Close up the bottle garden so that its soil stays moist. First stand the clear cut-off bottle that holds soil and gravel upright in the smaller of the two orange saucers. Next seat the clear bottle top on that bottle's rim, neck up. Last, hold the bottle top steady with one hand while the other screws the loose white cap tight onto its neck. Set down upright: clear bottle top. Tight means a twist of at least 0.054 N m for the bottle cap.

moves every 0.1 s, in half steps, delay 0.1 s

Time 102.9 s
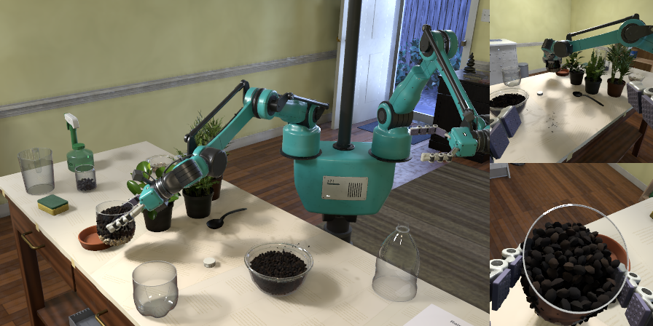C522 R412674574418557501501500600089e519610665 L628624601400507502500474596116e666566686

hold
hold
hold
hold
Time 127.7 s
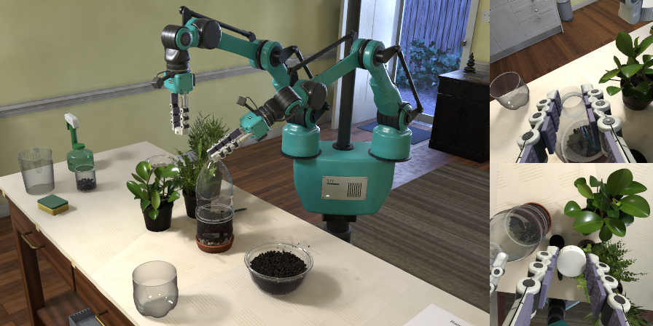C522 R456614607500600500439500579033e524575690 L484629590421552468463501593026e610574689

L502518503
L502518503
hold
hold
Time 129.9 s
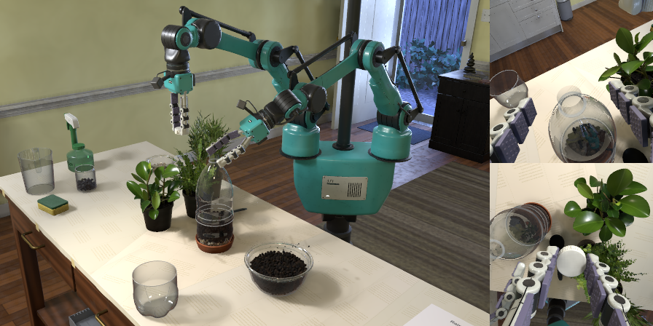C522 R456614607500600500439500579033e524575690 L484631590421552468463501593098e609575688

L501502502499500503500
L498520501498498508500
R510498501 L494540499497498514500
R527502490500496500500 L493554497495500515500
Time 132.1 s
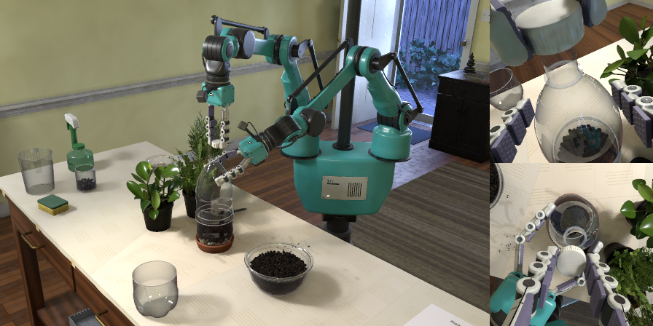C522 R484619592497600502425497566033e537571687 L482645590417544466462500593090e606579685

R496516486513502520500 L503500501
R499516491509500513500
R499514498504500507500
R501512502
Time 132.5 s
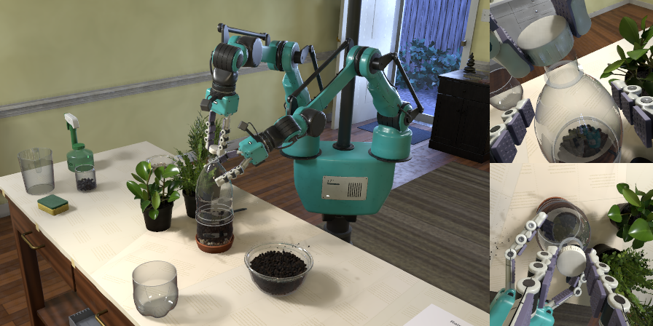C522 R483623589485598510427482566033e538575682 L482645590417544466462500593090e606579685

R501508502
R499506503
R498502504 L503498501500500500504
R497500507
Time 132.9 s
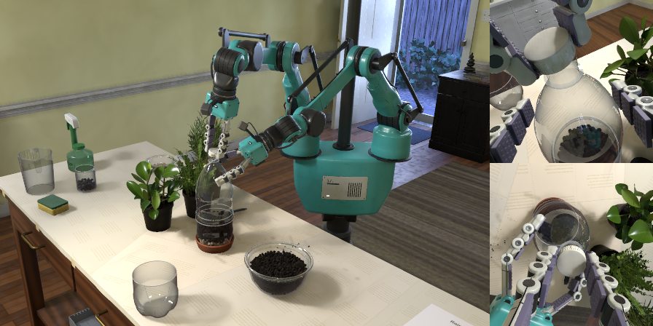C522 R483625589484598511427481566033e538575682 L482645590417544466462500593090e606579685

R495500508497500499500
R497498507496500498500
R497498507492500491500
R497498507489500483500
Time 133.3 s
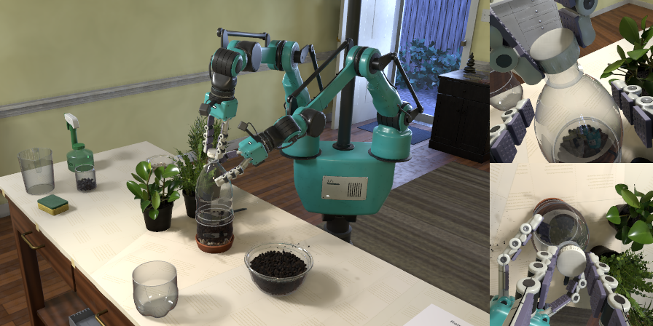C522 R482625590486599509427483566033e538574683 L482645590417544466462500593090e606579685

R497500507486500478500
R497500507486500478500
R501502504490500485500
R504504502
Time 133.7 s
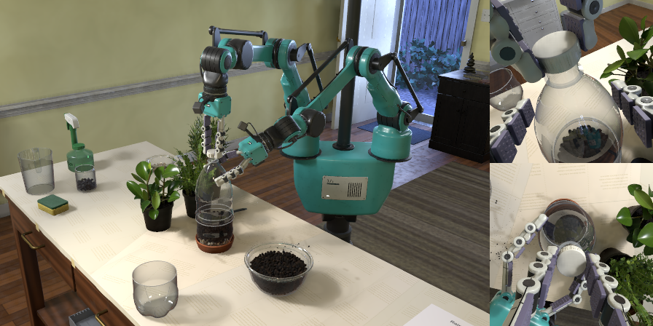C522 R481626590498600501425498566033e535573686 L481645590417544466462500593090e606579685

hold
hold
hold
hold
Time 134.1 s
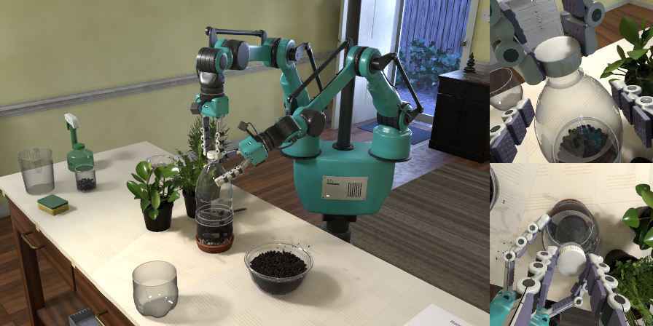C522 R481626590500600500425500566033e535573686 L482645590417544466462500593090e606579685

R502498503498522501500
R502498503498560501500
R502500503500596500500
R502500503500614500500
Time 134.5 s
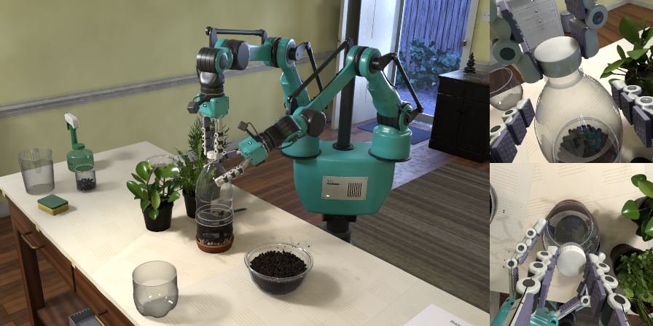C522 R481626590500600500440500580033e535572687 L482645590417544466462500593090e606579685

R504500502500618500500
R504500502500620500500
R504500502500620500500
R503498501500622500500
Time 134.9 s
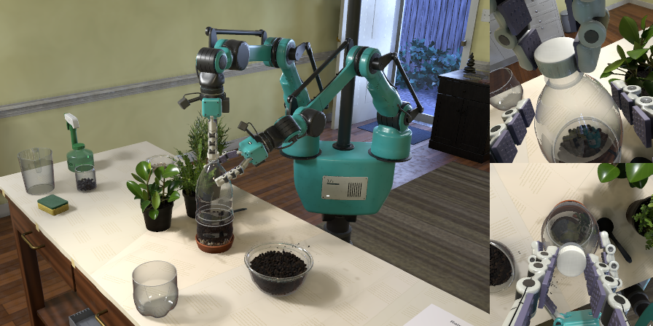C522 R481627590500600500507500600033e535572686 L482645590417544466462500593090e606579685

R501500502500622500500
R501500502499622503500
R502500503499620503500
R502500503499620503500
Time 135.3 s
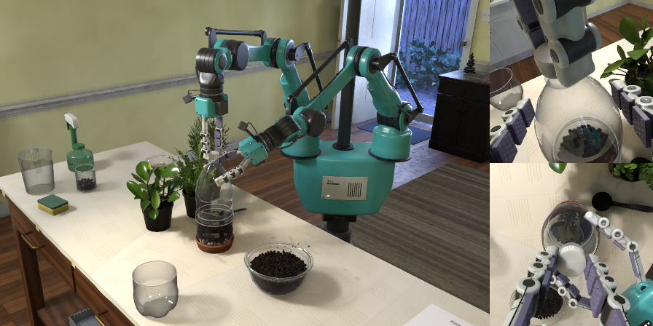C522 R481627590500600500572499570033e535573686 L482645590417544466462500593089e606579685

R501500502500620500500
R501502502500622500500
R501500502500622500500 L501498502500500500504
R502500503499622503500
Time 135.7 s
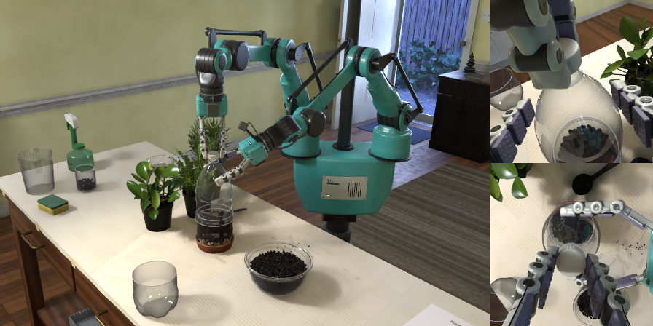C522 R481627590501600500600499505033e535573686 L482645590417544466462500592089e606579685

R504502502499620503500
R504502502501620502500
R501502502501620502500
R501500502500620500500
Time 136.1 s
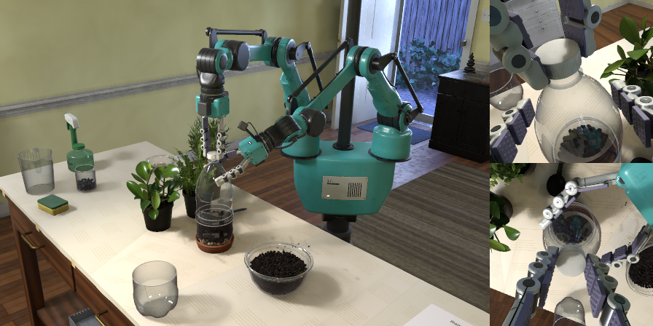C522 R481627590500600500572500431033e535572686 L482645590417544466462500592089e606579685

R501500502500622500500
R502500503500622500500
R502500503500622500500 L504500502
R504500502501620502500
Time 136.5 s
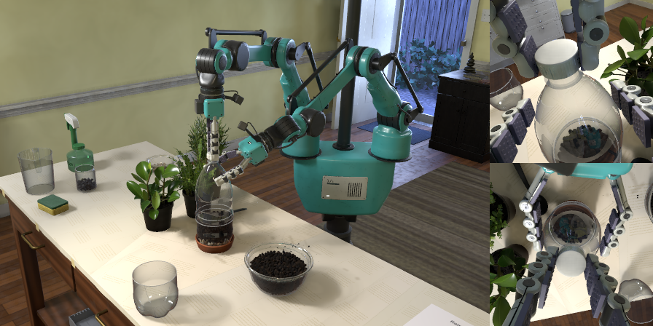C522 R481627590500600500517500401033e535572686 L482645590417544466462500592089e606579685

R502500503501620502500
R501500502500620500500
R501500502500622500500
R501500502500622500500
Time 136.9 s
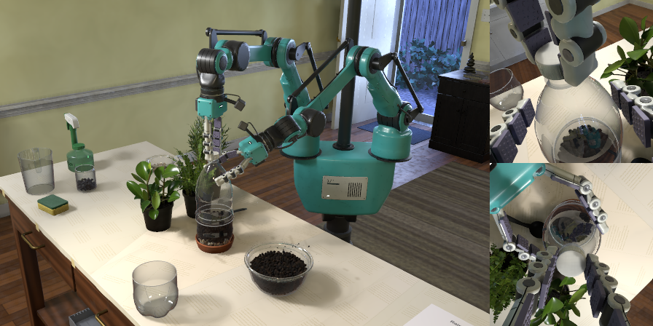C522 R481627590501600500440500420033e535573686 L482645590417543466462500592089e606579685

R501500502500622500500
R502500503499620503500 L503500501
R502502503499620503500
R502500503501620502500
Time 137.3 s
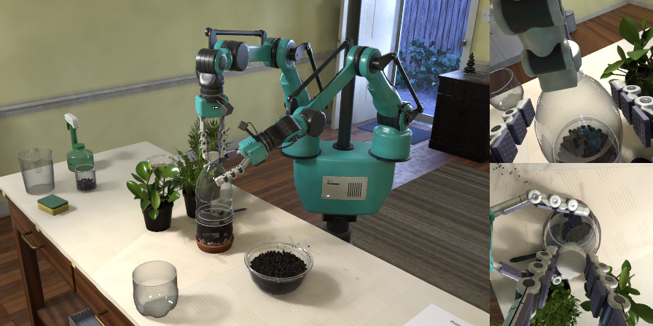C522 R481627590501600500404501471033e535573686 L482645590417544466462500592089e606579685

R501500502500606500500
R501500502500570500500
hold
hold
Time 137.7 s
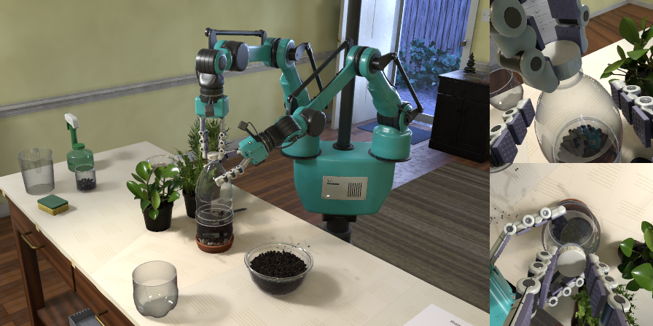C522 R481627590501600500404501526033e535573686 L482645590417544466462500592089e606579685

hold
hold
R502498503501500502514
hold
hold
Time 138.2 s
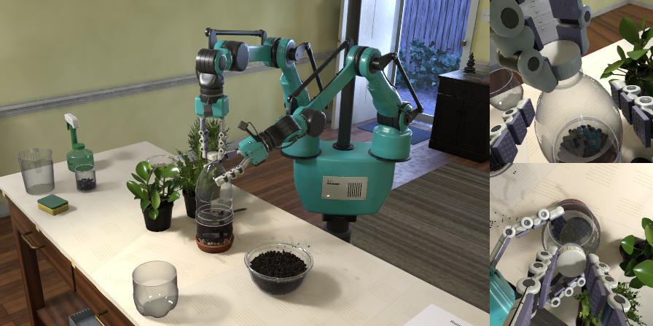C522 R481627590500600500404500529040e535573686 L482645590417544466462500592089e606579685

R504498502
R504498502498496501500
R503498501498462501500
R503498501500416500500
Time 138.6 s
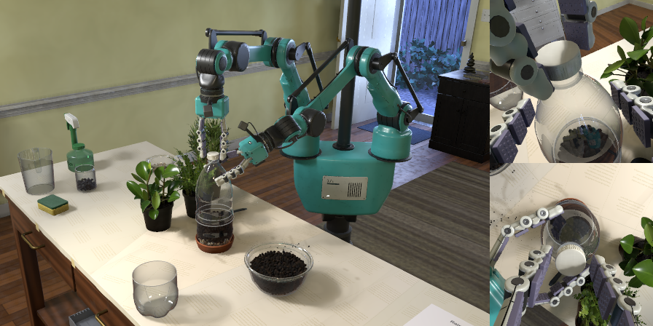C522 R481627590500600500404500528047e535572686 L482645590417544466462500592089e606579685

R503498501500382500500
R504498502500366500500
R502498503500362500500
R502496503500362500500
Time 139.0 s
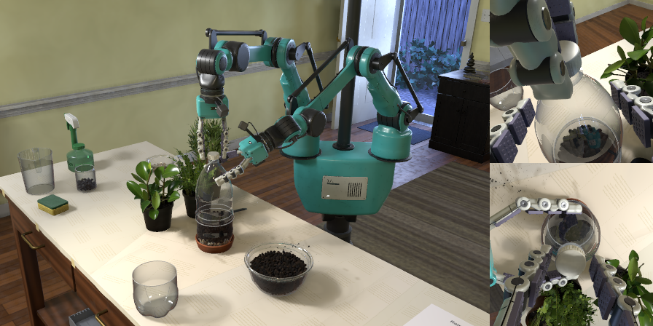C522 R481628590500600500405500470047e535572686 L482645590417544466462500592089e606579685

R502498503500362500500
R503498501500362500500
R503498501500360500500
R503498501500360500500
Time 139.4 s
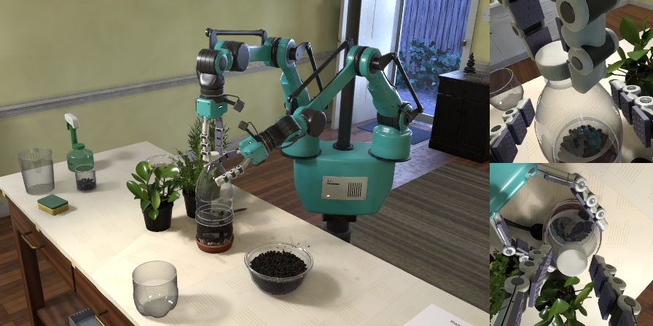C522 R481627590500600500467500406047e535572686 L482644590417543466462500592089e606579685

R502498503500360500500
R502498503500360500500
R502498503500362500500
R503498501500362500500
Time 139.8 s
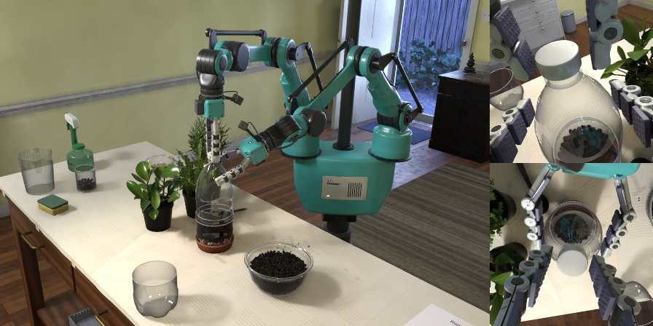C522 R481627590500600500539500408047e535572686 L482644590417543466462500592089e606579685

R503498501500362500500
R503498501500360500500
R504498502498360501500
R502498503498360501500
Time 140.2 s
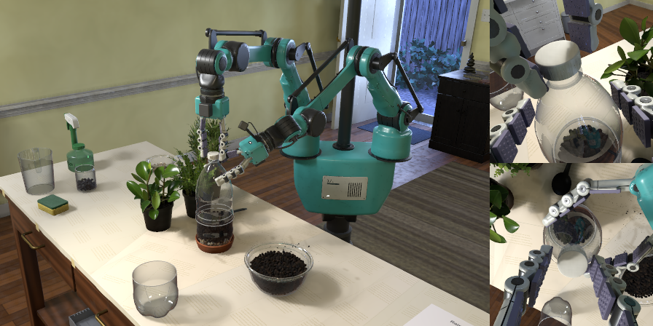C522 R481627590500600500597500477047e535572686 L482644590417543466462500592089e606579685

R502498503500360500500
R501496502500362500500
R503498501500362500500
R504498502500364500500
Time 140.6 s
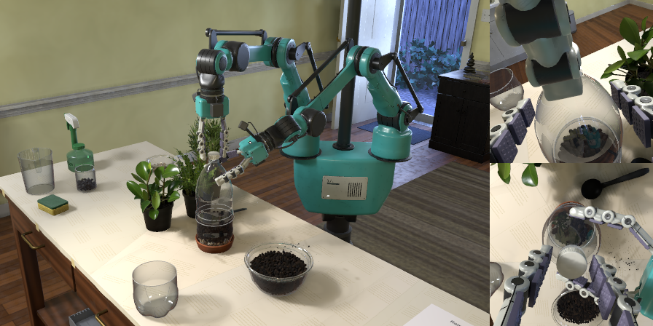C522 R481627590500600500582500557047e535572686 L482644590417544466462500592089e606579685

R504498502500398500500
R504498502500442500500
hold
R501498502498494501481
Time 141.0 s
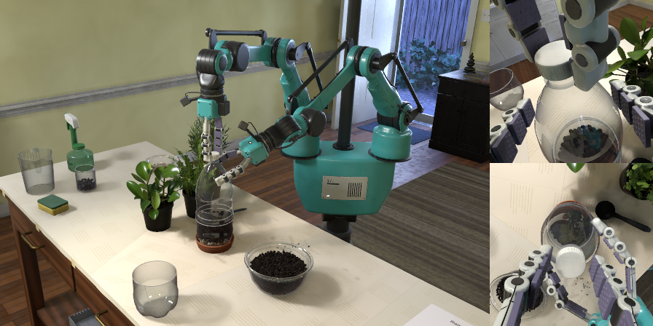C522 R481627590500600500542500591047e535573686 L482644590417543466462500592089e606579685

hold
hold
R502498503500502500500
hold
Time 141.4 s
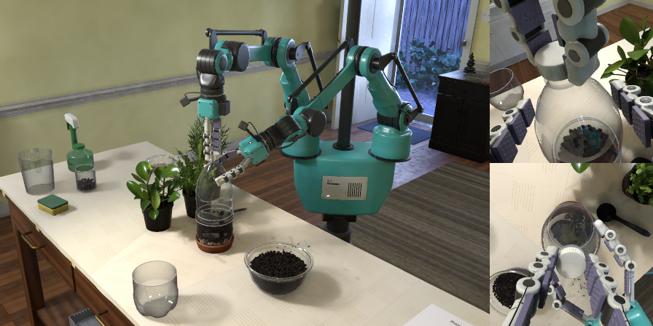C522 R481628590500600500539500592033e535572687 L482645590417544466462500592089e606579685

R504498502500500500493
R504496502500500500504
hold
hold
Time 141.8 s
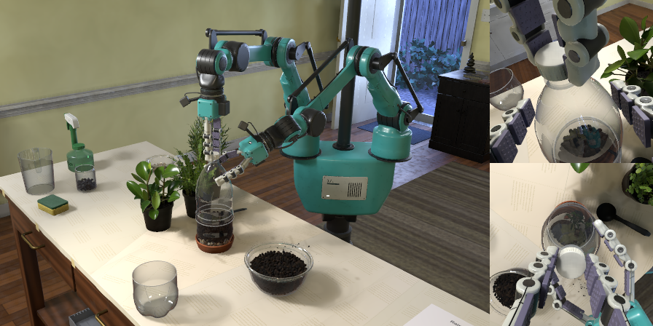C522 R481628590500600500540500592033e535572687 L482645590417544466462500592089e606579685

hold
hold
hold
hold
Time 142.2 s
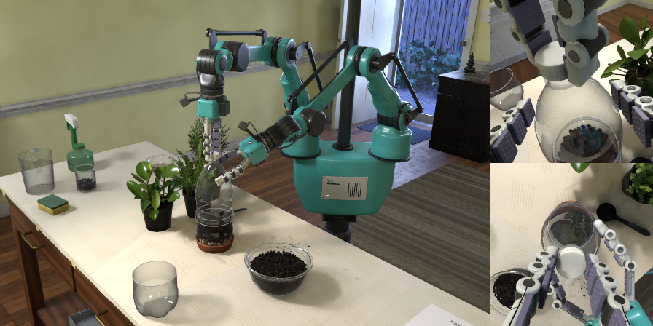C522 R481628590500600500540500592033e535572687 L482645590417544466462500592089e606579685

hold
R504494502
hold
hold
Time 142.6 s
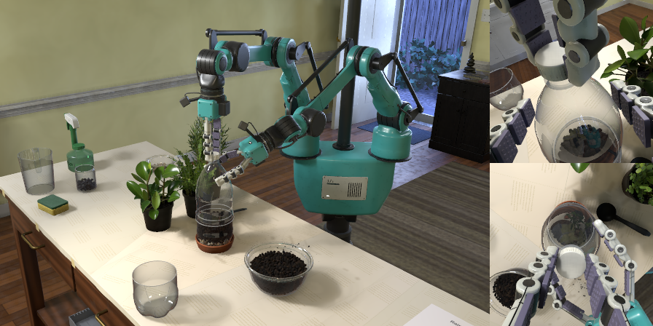C522 R481628590500600500540500592033e535572687 L482645590417544466462500592089e606579685

R504494502500502500500
R504496502500532500500
R504496502500572500500
R504498502500602500500
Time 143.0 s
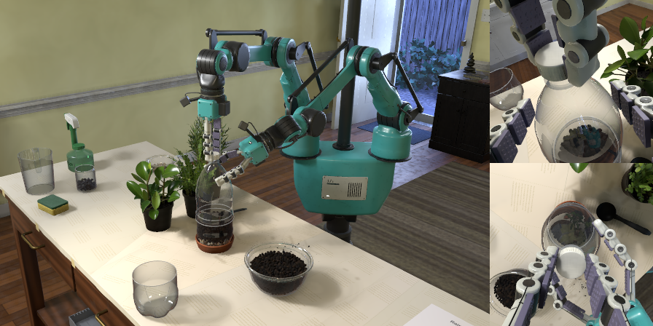C522 R481628590500600500544500590033e535572687 L482645590417544466462500592089e606579685

R502500503500616500500
R502500503500620500500
R502502503500622500500
R501504502500622500500
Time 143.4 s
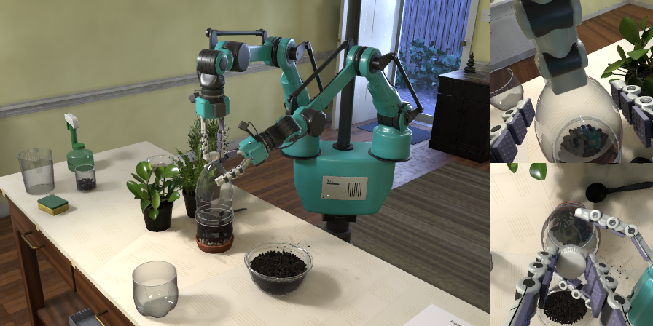C522 R481628590500600500589500545033e535572687 L482645590417544466462500592089e606579685

R501504502500620500500
R501502502500620500500
R501502502501620502500
R501502502501622502500
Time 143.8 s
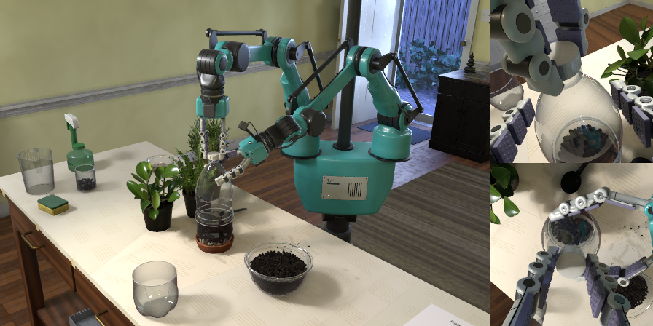C522 R482628590501600500597499475033e535572687 L482645590417544466462500592089e606579685

R501502502501622502500
R501502502501622502500
R499502503501620502500
R499502503501620502500
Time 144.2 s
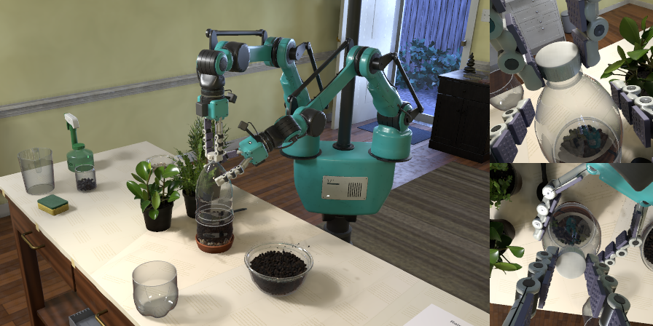C522 R482628590501600500555500417033e535572687 L482645590417544466462500592089e606579685

R499502503501622502500
R499502503501622502500
R499502503501622502500
R501502504501620502500
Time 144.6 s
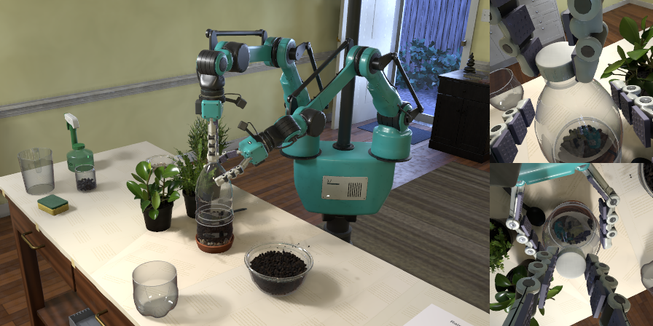C522 R482628590500600500486500401033e535572687 L482645590417544466462501592089e606579685

R501500504500622500500
R501500504500618500500
R501500504500610500500
R502502503501596502500
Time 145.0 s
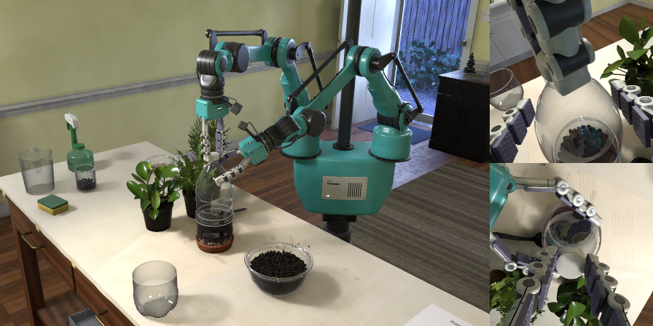C522 R481628590501600500424500435033e535572687 L482645590417544466462501593089e606579685

R504500502501582502500
R504500502500562500500
R503500501500538500500
hold
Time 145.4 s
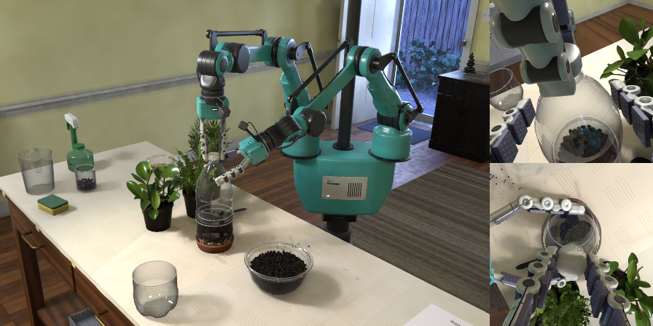C522 R481628590500600500402500480033e535572687 L482645590417544466462500593089e606579685

hold
R502498503
hold
L504498502500500500500
hold
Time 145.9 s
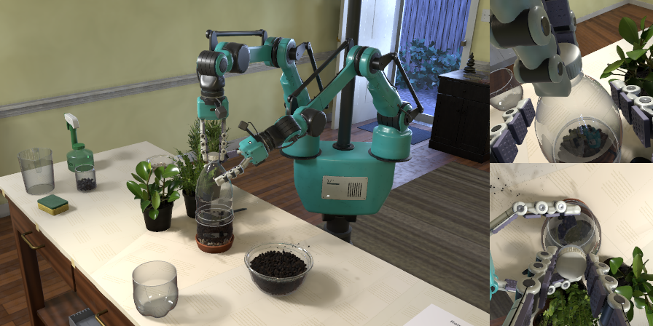C522 R481629590500600500401500487032e535572687 L482645590417544466462500593089e606579685

hold
hold
L504498502
L504498502500500500500
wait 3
L504498502500500500523
hold
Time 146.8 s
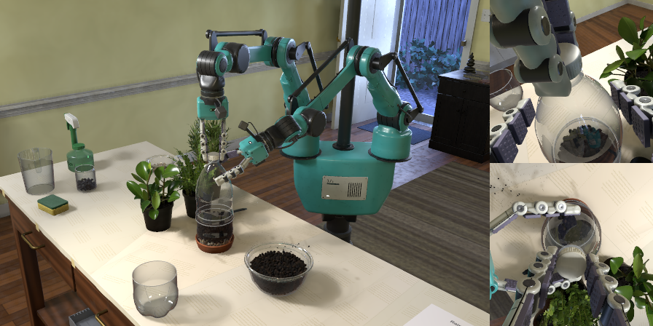C522 R481629590500600500401500487032e535572687 L482644590417544466463500593088e606579685

hold
hold
hold
hold
